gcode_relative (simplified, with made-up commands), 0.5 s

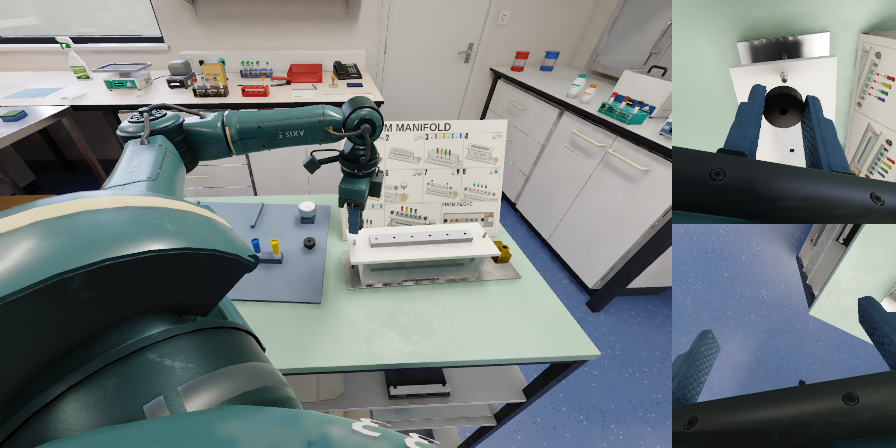R 397 -127 442, 0 0 -100, 0 100 0, 110. L 414 358 149, 1 0 -100, 84 54 0, 29. Base. Head 47 40. Camera 87 62 514, 52 56 -64, 74 -68 0

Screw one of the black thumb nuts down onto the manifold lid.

T2 G91 G1 X0.2 Y1.1 Z-27.3 A0.0 B0.0 C0.0 S0.4
